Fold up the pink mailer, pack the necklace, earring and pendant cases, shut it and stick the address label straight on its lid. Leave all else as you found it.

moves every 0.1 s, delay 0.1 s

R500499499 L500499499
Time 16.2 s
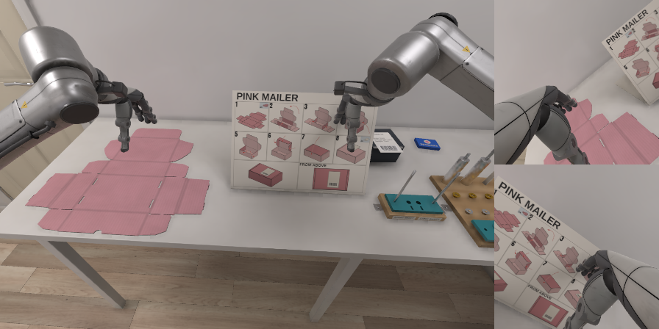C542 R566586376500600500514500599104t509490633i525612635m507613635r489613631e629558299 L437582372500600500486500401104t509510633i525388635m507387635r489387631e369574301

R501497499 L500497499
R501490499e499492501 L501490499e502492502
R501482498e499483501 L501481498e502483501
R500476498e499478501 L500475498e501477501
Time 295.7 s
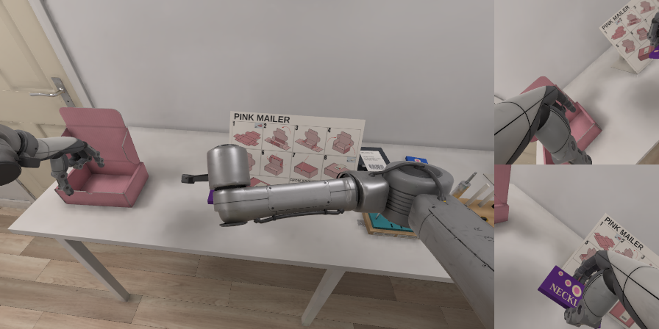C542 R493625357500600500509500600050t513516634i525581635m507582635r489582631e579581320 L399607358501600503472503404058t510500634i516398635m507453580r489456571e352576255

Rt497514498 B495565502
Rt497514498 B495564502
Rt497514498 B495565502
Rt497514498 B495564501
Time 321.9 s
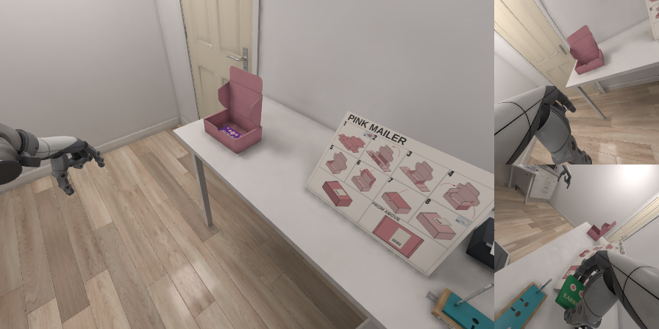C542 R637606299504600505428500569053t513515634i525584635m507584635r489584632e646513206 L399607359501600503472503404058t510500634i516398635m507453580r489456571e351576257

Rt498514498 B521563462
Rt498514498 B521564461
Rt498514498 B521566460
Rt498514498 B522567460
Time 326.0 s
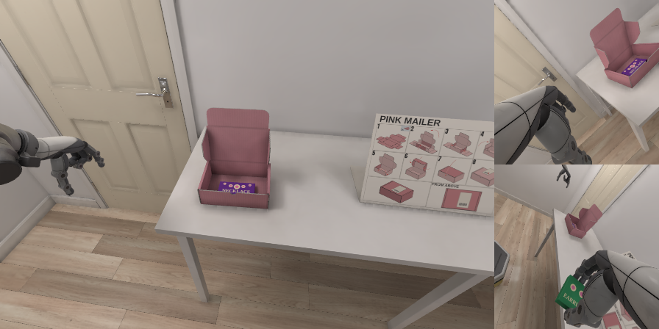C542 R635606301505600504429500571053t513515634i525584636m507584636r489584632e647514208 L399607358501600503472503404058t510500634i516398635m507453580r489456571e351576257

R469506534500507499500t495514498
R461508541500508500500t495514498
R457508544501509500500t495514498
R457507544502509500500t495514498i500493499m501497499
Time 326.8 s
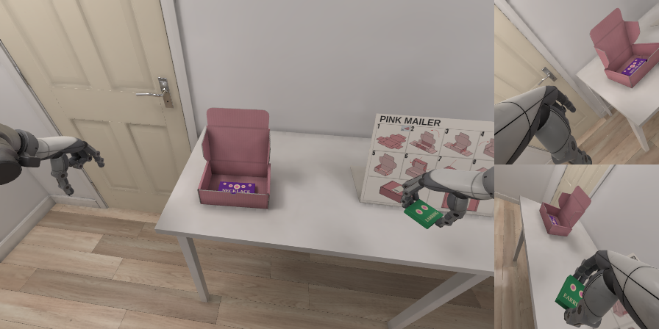C542 R604613335506600502448501585053t513515634i525584635m507584635r489584632e657537236 L399607358501600503472503404058t510500634i516398635m507453580r489456571e351576256

R448507528502510500500t495514498
R443507518501510500500t495514498
R441508514501510500500t495514498
R440508514501510500500t495514498
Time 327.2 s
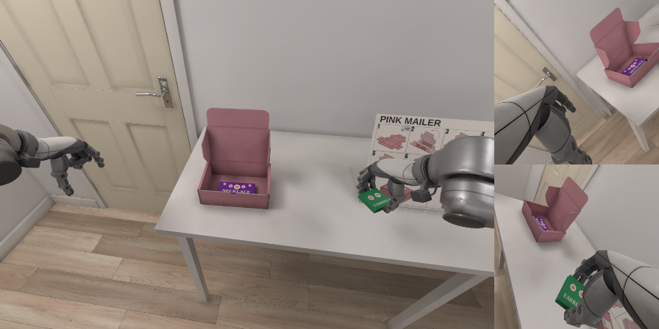C542 R581617347506600502461501592053t513515634i525584635m508584635r489584632e654555259 L399607358501600503472503404058t510500634i516398635m507453580r489456571e351576256

R441509514501510500500t495514498e466539556
R441509514501510500500t495514498e459534556
R441508514501510500500t494514498e453530554
R442508514501510500500t494514498e449526550
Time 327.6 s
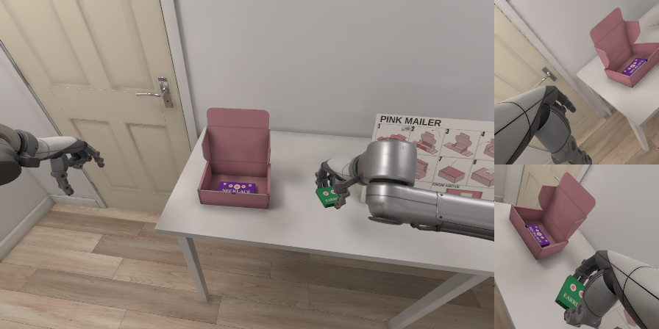C542 R555621354506600501477500597053t513515634i525584635m508584635r489584632e640572283 L399607358501600503472503404058t510500634i516398635m507453580r489456571e351576256

R442509513501510500500t494514498
R443509514500510500500t494514498
R443509515500510500500t494514498
R443510515501510500500t494514498e437513531
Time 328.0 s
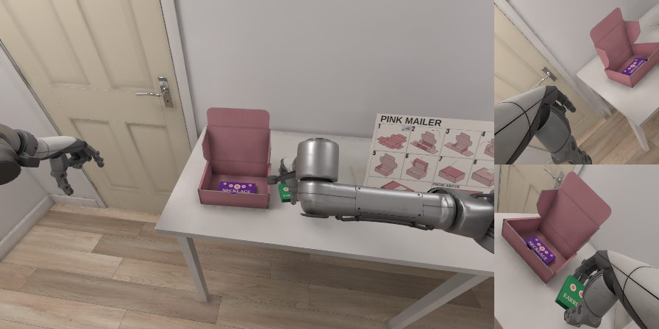C542 R530625361507600500492501600053t513515634i525584635m508584635r489584632e616583303 L399607358501600503472503404058t510500634i516398635m507453580r489456571e352576255

R443510517501510500500t494514498e436508527
R449510517501508500500t494514498m499497500e440506520
R461508513501506500500t494514498e453504513
R476505509501505500500t494514498
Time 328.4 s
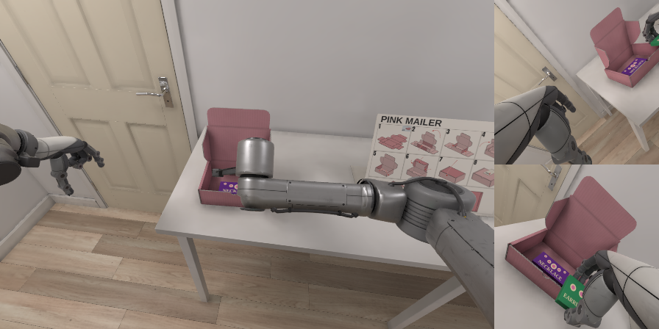C542 R506630369507600499506500600053t513515634i525584635m507584635r489584632e589587315 L400607358501600503472503404058t510500634i516398635m507453580r489456571e352576255

R490502504t494514498
Rt494514498
Rt494514498m500497499
Rt494514498
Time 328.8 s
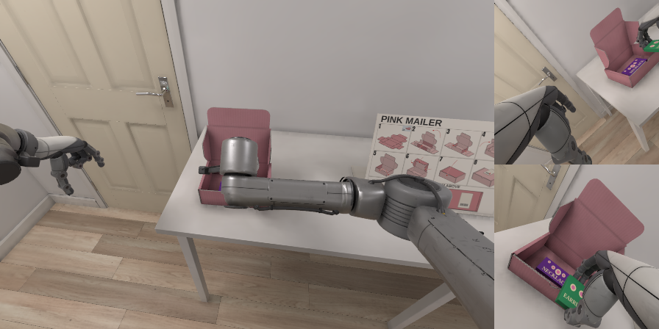C542 R502630371507600499510500600053t513515634i525584635m507584636r489584632e580588317 L400607358501600503472503404058t510500634i516398635m507453580r489456571e352576255

Rt494514498
Rt494514498
R502499499t494514498
R503499499t494514498
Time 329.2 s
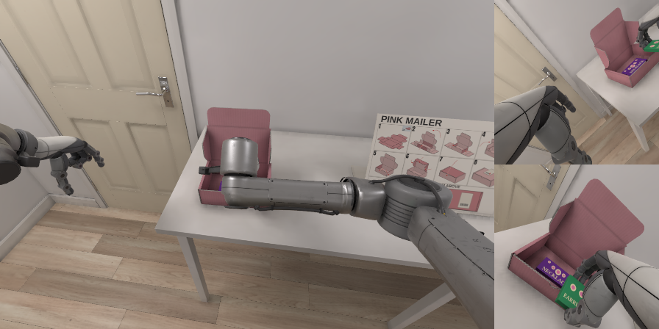C542 R502631371507600500509500600053t513515634i525584635m507584635r489584632e581588317 L400607358501600503472503404058t510500634i516398635m507453580r489456571e352576255

Rt494514498
Rt494514498
Rt494514498
Rt494514498
R502501511500499500500t494514498
R503503527500498500500t494514498
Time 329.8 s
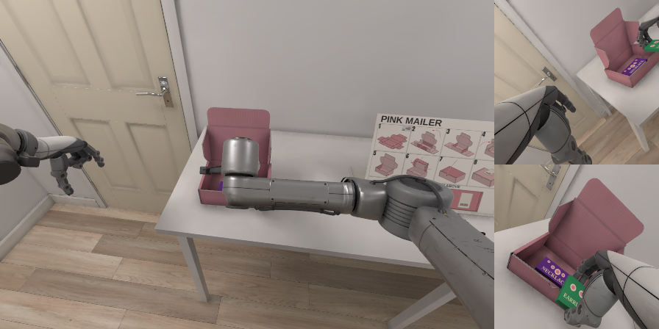C542 R502631371507600500509500600053t513515634i525584635m507584635r489584632e581588317 L400607358501600503472503404058t510500634i516398635m507453580r489456571e352576255

R504507534500498500500t494514498
R504511534t494514498
R503519527t494514498e489501501
R502527519t494514498e490506498
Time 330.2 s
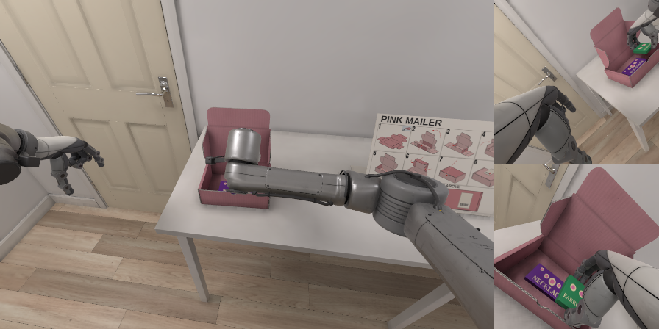C542 R503634384508600499507501600053t513515634i525584635m507584635r489584632e578586318 L400607358501600503472503404058t510500634i516398635m507453580r489456571e352576255

R502533511t494514498e490513496
R502535505t494514498e491516494
R502527502t494514498
R501514500t495512498i499494499
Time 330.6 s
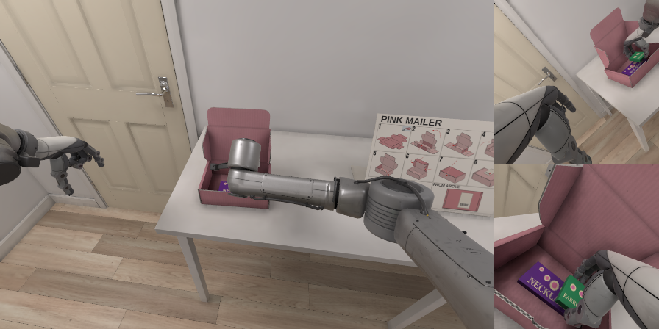C542 R504648391508600499507501600053t513515634i525584635m507584635r489584632e574591317 L400607358501600503472503404058t510500634i516398635m507453580r489456571e352576255

R501505498t498505500i500497500m500499500r500499500
Rt500499500i500501500m500501500r500501500
R501499499
Ri500501500m500501500r500501500
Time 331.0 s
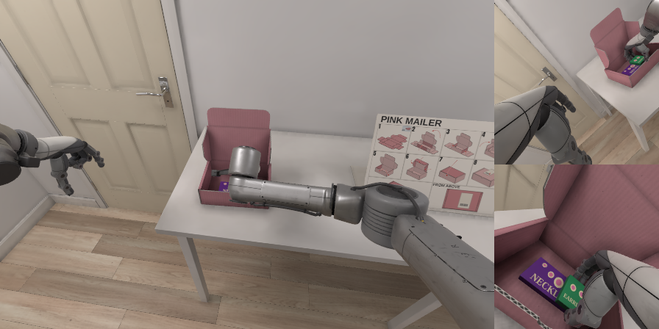C542 R504652391507600500507500600056t512513634i525585636m507585635r489584632e573593316 L400607358501600503472503404058t510500634i516398635m507453580r489456571e352576255

Rt500499500i500501500m500501500r500501500
Rt500498500i500502500m500503500r500503500
Rt499495500i500506500m500507500r500507500
Ri500506500r500508500
Rt500498500
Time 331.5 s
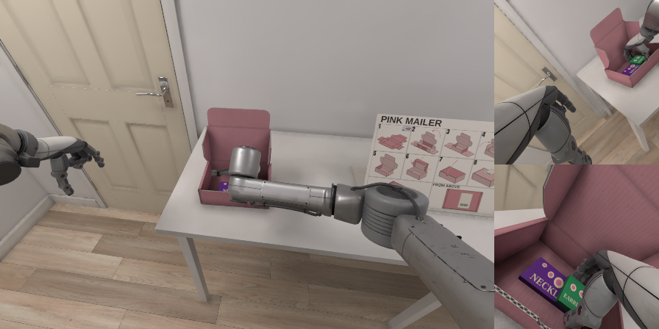C542 R504652391507600500507500600064t512510634i525589636m507590635r489589632e573593316 L400607358501600503472503404058t510500634i516398635m507453580r489456571e352576255

hold
hold
R501486499t500499500i500502500m500502500r500502500
R501471498
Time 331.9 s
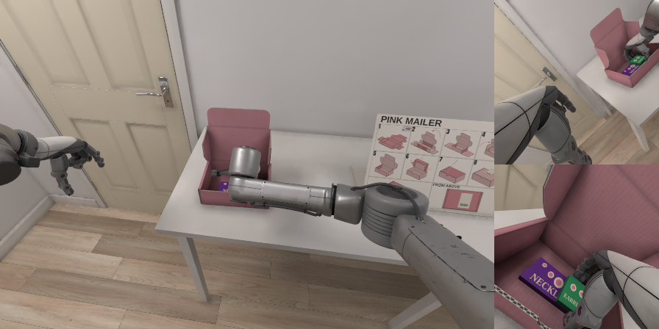C542 R504652391507600499507500600068t512508634i525592636m507592635r489593632e573593316 L400607358501600503472503404058t510500634i516398635m507453580r489456571e352576255

R500457493e507480508
R499450486e509477508
R498460469e513488502
R498476451t500499500i500501500m500501500e514500497
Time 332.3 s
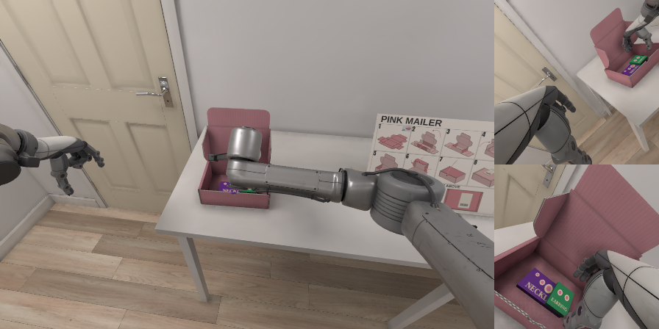C542 R503633387507600500507499600070t512508634i525594636m507594635r489595632e577586319 L400607358501600503472503404058t510500634i516398635m507453580r489456571e352576255

R508488447499501500500e519507493
R521491452499502500500e526507491
R537492461499504500500e536507487
R550491471499505500500e543503484
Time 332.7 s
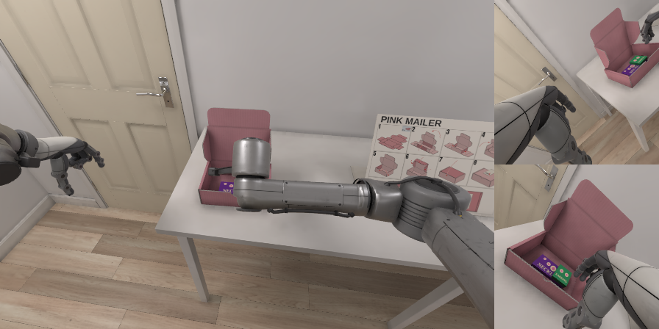C542 R509627366506600501509499600072t511507634i525595636m507595635r489595632e587587316 L400607358501600503472503404058t510500634i516398635m507453580r489456571e352576255

R557491477499505500500e548499480
R560492481499505500500e549497477
R560492485499506500500e548495474
R560492487499506500500e547492471
